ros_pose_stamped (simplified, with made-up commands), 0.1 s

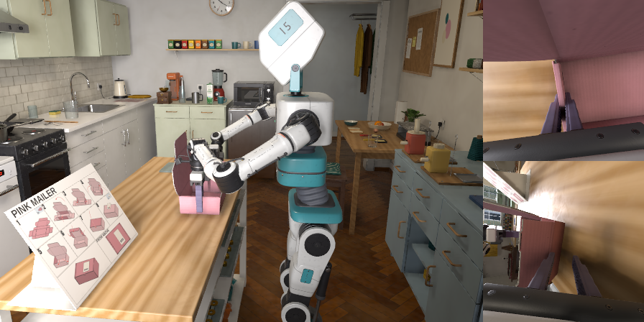R 443 -202 43, 0 82 -58, 1 -58 -82, 40. L 442 115 25, 0 0 -100, 1 -100 0, 9. Base. Camera 163 1542 640, 8 -96 -28, -100 -8 0
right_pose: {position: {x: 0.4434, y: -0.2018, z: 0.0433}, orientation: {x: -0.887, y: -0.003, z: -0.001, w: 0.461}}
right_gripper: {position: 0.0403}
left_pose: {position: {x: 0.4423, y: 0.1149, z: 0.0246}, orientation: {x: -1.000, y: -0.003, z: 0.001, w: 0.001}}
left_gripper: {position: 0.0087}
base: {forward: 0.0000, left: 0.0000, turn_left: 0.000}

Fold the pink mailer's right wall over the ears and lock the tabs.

right_pose: {position: {x: 0.4432, y: -0.2020, z: 0.0423}, orientation: {x: -0.887, y: -0.002, z: 0.002, w: 0.462}}
left_pose: {position: {x: 0.4425, y: 0.1148, z: 0.0235}, orientation: {x: -1.000, y: -0.004, z: 0.001, w: 0.002}}
left_gripper: {position: 0.0041}
base: {forward: 0.0001, left: 0.0001, turn_left: 0.000}
